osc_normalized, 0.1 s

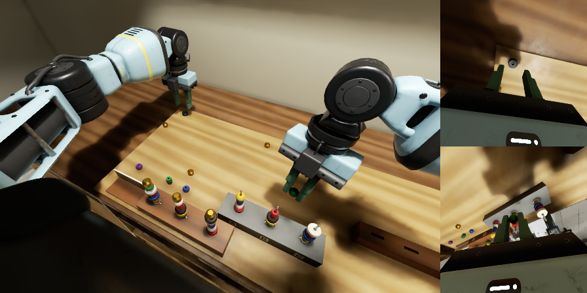R 435 -13 934, -20 7 -98, -32 -95 0, 18. L 667 419 863, 1 -1 -100, -1 -100 1, 40. Base. Camera 199 35 1268, 61 30 -74, 45 -90 0

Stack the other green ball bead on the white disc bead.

[-0.048, -0.075, 0.056, -0.003, 0.002, 0.106, 0.79, 0.000, 0.000, 0.000, 0.000, 0.000, 0.000, 0.27, 0.000, 0.000, 0.000]
